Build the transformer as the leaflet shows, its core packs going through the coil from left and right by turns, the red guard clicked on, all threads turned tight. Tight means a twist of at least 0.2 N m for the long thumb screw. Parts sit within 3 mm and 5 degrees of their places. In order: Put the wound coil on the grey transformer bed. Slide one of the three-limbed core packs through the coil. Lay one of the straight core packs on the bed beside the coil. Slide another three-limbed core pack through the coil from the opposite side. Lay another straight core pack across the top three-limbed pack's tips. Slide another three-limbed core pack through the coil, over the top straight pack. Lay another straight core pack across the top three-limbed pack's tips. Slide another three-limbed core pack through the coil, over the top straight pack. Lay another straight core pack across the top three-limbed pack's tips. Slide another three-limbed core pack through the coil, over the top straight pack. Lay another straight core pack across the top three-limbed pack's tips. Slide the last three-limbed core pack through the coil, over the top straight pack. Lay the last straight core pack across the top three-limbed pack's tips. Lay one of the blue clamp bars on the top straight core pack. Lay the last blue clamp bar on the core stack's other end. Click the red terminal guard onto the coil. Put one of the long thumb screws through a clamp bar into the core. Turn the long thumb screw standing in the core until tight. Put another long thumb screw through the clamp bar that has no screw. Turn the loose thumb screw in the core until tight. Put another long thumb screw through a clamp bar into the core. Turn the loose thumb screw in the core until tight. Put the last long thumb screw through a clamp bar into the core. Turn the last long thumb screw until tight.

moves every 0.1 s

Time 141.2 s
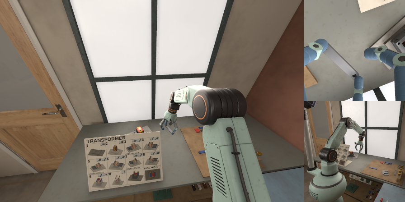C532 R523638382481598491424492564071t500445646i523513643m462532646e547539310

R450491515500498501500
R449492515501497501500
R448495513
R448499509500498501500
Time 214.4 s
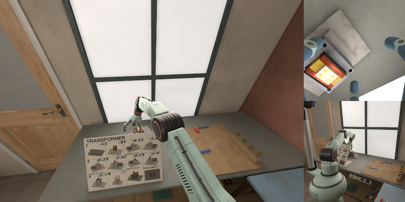C532 R461651389469594484420484558108t500438646i553531647m446531647e517573323

R500497500
hold
hold
R503492500
R509484499500499500500
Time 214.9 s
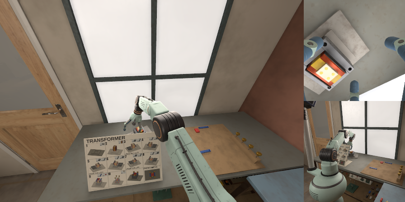C532 R461649389469594484420484559108t500438646i553531647m446531647e517572323

R522485497500496500500
R534492495501494499500
R544498494502491499500
R551502493503489499500
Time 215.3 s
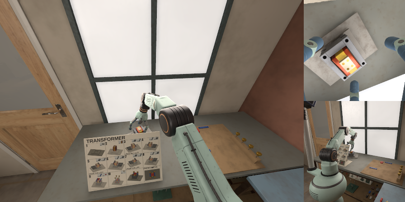C532 R472645388471594483417484553108t500438646i553531647m446531647e524561321

R554505493503487498500
R555505493503486498500
R555506493503485498500
R555506493502484498500
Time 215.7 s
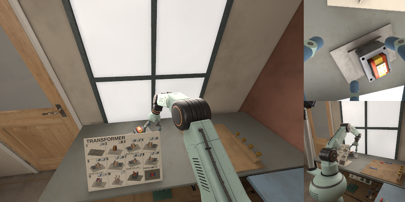C532 R500648385476596483407482531108t500438646i553531647m446531647e535553319

R554506493502483498500
R554506493503483497500
R555507493502483497500
R555506492502482498500
